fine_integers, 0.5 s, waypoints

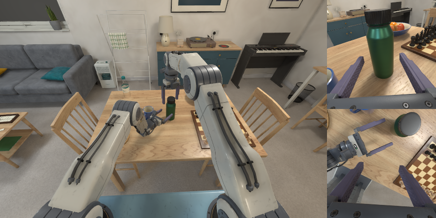R 853 -72 282, 0 0 -100, 44 -90 0, 80. L 921 -52 107, 78 -59 -21, -61 -80 0, 80. Camera 243 -4 763, 74 -3 -67, -5 -100 0
85270,-7203,28177,30576,7094,-55,8000,92118,-5199,10720,20554,-6919,16667,8000

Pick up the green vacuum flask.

85269,-7191,28175,30574,7105,-56,8000,98695,-10212,9280,20551,-6924,16676,8000
